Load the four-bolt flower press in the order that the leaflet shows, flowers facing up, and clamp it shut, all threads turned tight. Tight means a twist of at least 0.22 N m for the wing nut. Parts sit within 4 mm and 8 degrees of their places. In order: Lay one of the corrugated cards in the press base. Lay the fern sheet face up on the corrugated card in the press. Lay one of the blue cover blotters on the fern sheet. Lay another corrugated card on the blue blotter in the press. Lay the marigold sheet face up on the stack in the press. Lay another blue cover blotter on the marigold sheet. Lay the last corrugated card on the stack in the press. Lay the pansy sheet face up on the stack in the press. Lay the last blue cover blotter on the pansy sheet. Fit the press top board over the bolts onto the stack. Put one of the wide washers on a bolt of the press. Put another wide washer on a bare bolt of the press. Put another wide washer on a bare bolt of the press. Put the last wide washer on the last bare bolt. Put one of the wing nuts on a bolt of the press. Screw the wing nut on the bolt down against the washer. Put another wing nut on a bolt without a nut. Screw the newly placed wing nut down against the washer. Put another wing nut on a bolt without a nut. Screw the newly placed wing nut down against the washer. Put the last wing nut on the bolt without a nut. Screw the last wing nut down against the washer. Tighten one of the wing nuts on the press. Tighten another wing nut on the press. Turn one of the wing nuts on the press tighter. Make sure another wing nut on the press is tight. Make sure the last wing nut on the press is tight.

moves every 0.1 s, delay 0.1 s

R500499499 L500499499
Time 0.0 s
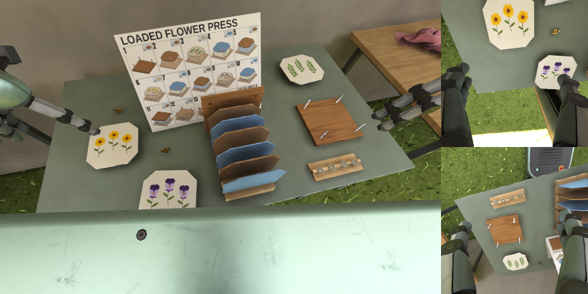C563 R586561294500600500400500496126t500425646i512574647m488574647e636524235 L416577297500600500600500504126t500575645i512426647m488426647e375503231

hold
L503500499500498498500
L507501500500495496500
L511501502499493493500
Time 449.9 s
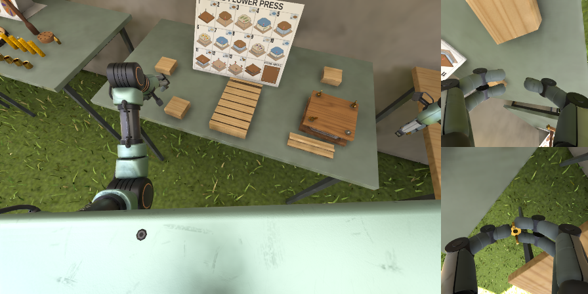C563 R665640334500600500590500543004t500487629i512508630m488510631e628583264 L437633377498582558420534450024t500522629i512480631m488480630e440621272

R477493499500454500500
R478494500500454500500
R478495500500454501500t500505497i500498499m500494496
R477495500500453501500
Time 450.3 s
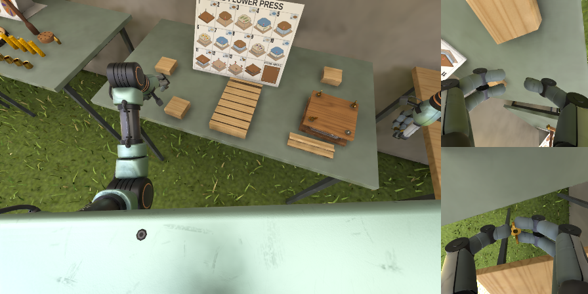C563 R656638335501600500548500588004t500487629i512508630m488510631e630583260 L437633377498582558420534450024t500522629i512480631m488480630e440621273

R478494500500455500500
R478494500500454500500
R478493500500453500500
R478494499499453500500
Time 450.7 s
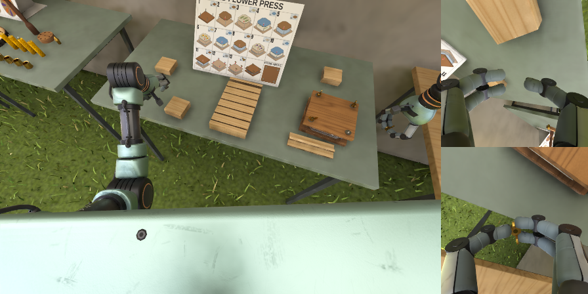C563 R647636335501600500480500598004t500488629i512508630m488510630e630583257 L437633377498582558420534450024t500522629i512480631m488480630e440621273

R478494499499454501500
R478495500500454501500
R478494500500454501500
R478494499500453500500
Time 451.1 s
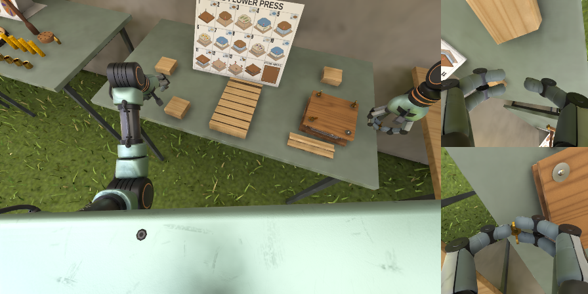C563 R638634336500600500421500562004t500488629i512508630m488510630e630584257 L437633377498582558420534450024t500522629i512480631m488480630e440621273

R478495500500454500500
R478495500500453500500
R478495500500453501500
R478496499500454501500
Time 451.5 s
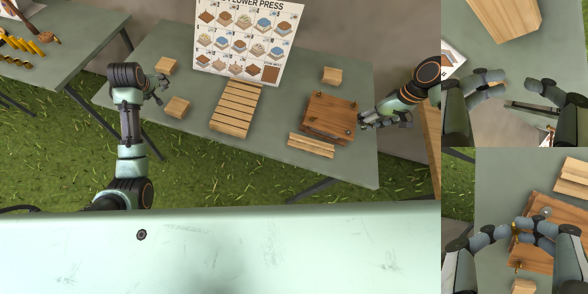C563 R628633336500600500400500496004t500488629i512508630m488510630e629586257 L437633377498582558420534450024t500522629i512480631m488480630e440621273

R479497500500454500500
R479498500500453500500
R479501500500453500500
R480504499500453500500
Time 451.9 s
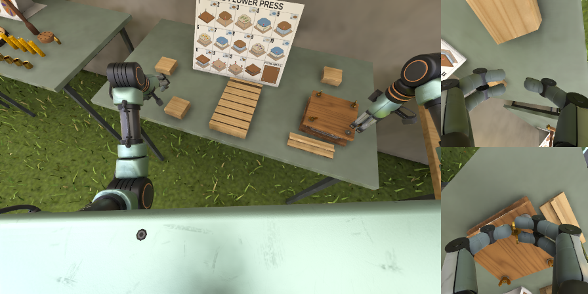C563 R619632336500600500426500433004t500488629i512508630m488510630e626591259 L437633377498582558420534450024t500522629i512480631m488480630e440621273

R481507499500453500500
R484510499500458500500
R490507500500473500500
hold
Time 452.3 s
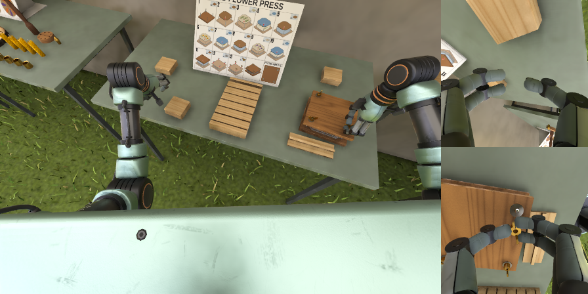C563 R612635337500600500485500401004t500488629i512508630m488510630e621597260 L437633377498582558420534450024t500522629i512480631m488480630e440621273

hold
hold
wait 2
R500499498
hold
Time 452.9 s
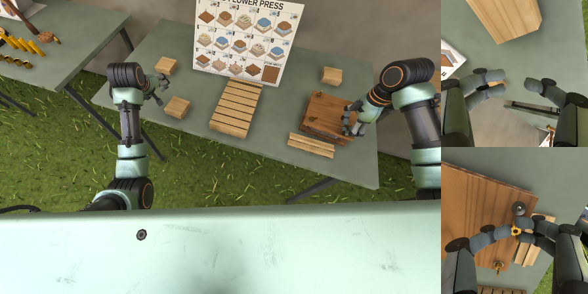C563 R611636337500600500493500400004t500488629i512508630m488510630e620598260 L437633377498582558420534450024t500522629i512480631m488480630e440621273

hold
hold
R507500496501498500500
R514501494501496500500
R513502494500494500500
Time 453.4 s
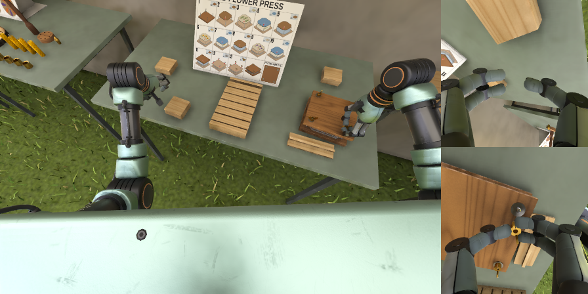C563 R612636336500600500494500400004t500488629i512508630m488510630e622597259 L437633377499582558420534450024t500522629i512480631m488480630e440621272

R508504496500493500500
R503505498500495500500
R500505499
hold
